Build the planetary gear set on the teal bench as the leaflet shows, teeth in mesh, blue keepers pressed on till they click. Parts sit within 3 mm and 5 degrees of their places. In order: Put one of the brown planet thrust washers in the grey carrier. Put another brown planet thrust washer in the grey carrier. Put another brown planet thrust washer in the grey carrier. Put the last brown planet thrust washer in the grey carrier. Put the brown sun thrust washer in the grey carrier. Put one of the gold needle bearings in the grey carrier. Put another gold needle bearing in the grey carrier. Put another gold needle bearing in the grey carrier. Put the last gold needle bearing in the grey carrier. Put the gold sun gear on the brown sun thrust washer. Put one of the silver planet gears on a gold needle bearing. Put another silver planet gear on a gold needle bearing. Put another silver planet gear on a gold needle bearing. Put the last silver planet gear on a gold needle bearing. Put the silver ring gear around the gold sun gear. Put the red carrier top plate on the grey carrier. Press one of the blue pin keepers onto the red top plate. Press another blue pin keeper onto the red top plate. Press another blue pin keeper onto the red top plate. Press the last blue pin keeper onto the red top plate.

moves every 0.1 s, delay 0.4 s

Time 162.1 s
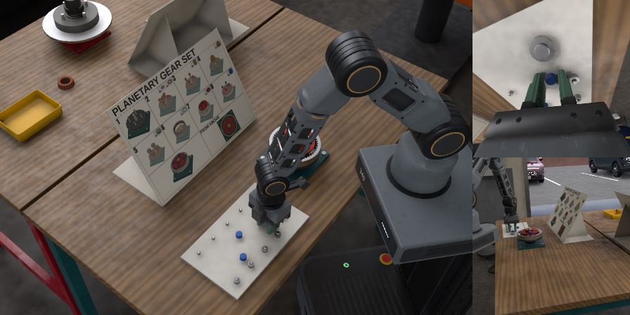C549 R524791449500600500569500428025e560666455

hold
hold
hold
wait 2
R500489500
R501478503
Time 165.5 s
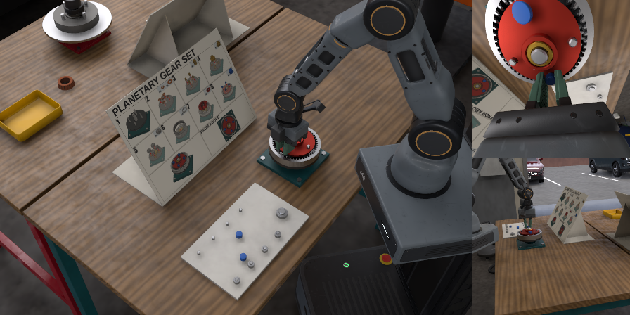C549 R536773498500600500569500428016e579652481

hold
hold
R500502499
R500498499
R500497499
hold
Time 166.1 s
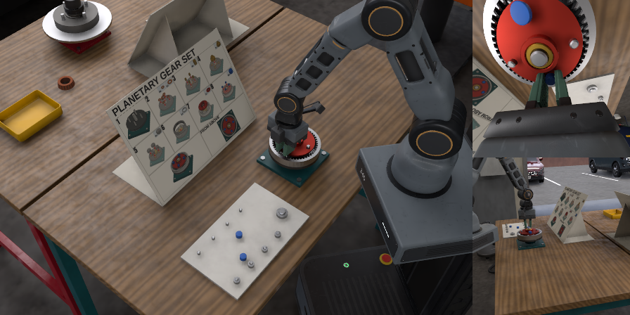C549 R536774498499600501569501428016e577653481

hold
R500498500500500500510
R500500500500500500506
hold
hold
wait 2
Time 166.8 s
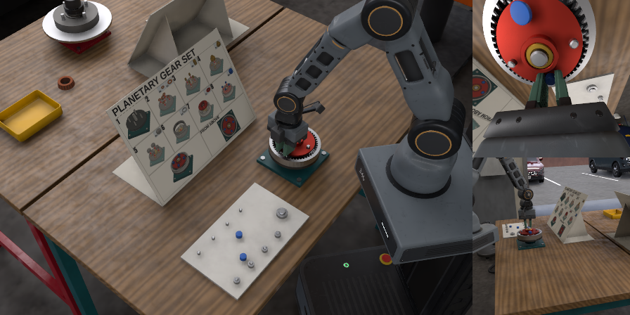C549 R536774498500600500569500428016e578653481

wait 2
R499489499
R498480496500500500503
R492484485
R484495473
R477504463
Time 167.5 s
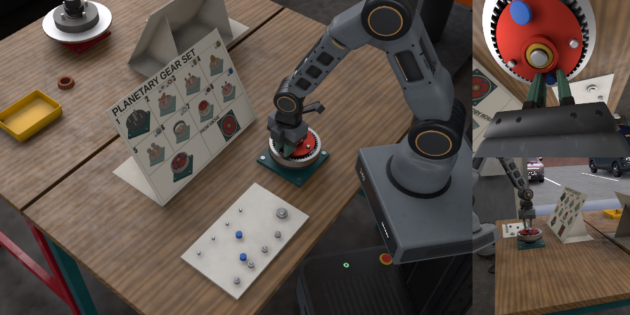C549 R536774498500600500569500428022e578653481

R476510458
R475513456
R474514456
R474514456
R475514456
